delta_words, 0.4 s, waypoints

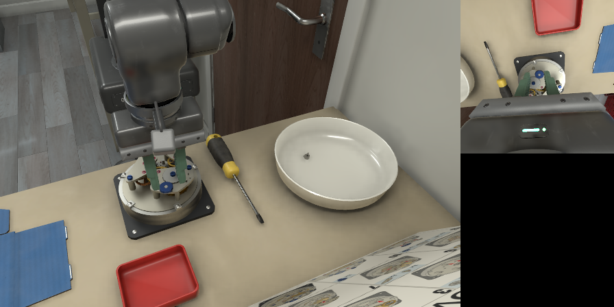R -91 395 365, 0 100 0, -94 1 -35, 29. Camera 485, 0 69 73, 100 -1 0

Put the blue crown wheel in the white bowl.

R left 3 down 4 near 2 tipaway 0
